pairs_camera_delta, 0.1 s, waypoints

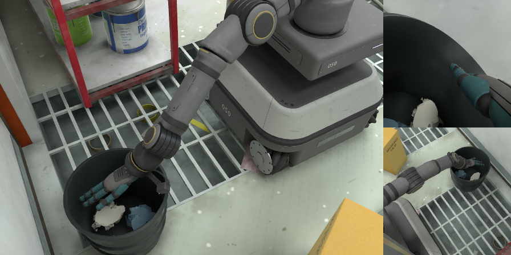R -175 173 891, -7 65 76, -97 12 -20, 23, tips 48 86 63, 22 118 85, 4 126 89. Camera 939, 0 -64 -77

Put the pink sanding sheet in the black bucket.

position x=+7 y=-38 z=-44 rotation rx=-0.3 ry=-0.4 rz=+0.2 grip=-1 thumb thumb_x=-1 thumb_y=+0 thumb_z=+0 index index_x=+1 index_y=+3 index_z=-4 middle middle_x=+0 middle_y=+2 middle_z=-3
